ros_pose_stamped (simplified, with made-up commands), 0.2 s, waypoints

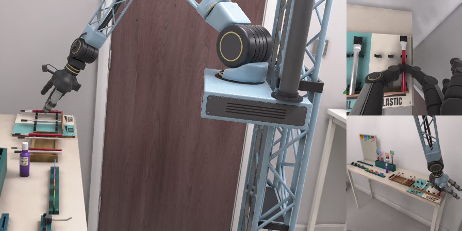R 773 -286 752, 49 3 -87, 24 -97 10, 0, tips 0 -11 175, 30 116 163, 0 8 178, -30 116 164. Camera 203 1550 1310, 3 -96 -28, -99 -7 11
pose: {position: {x: 0.7728, y: -0.2861, z: 0.7520}, orientation: {x: 0.959, y: 0.131, z: 0.253, w: 0.020}}
gripper: {position: 0.0000}
thumb: {thumb_x: 0.0000, thumb_y: -0.0112, thumb_z: 0.1750}
index: {index_x: 0.0303, index_y: 0.1164, index_z: 0.1632}
middle: {middle_x: 0.0000, middle_y: 0.0076, middle_z: 0.1776}
ring: {ring_x: -0.0303, ring_y: 0.1160, ring_z: 0.1637}

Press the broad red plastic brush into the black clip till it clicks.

pose: {position: {x: 0.7721, y: -0.2863, z: 0.7498}, orientation: {x: 0.960, y: 0.130, z: 0.247, w: 0.018}}
gripper: {position: 0.0003}
index: {index_x: 0.0303, index_y: 0.1174, index_z: 0.1631}
middle: {middle_x: 0.0000, middle_y: 0.0071, middle_z: 0.1776}
ring: {ring_x: -0.0303, ring_y: 0.1161, ring_z: 0.1637}
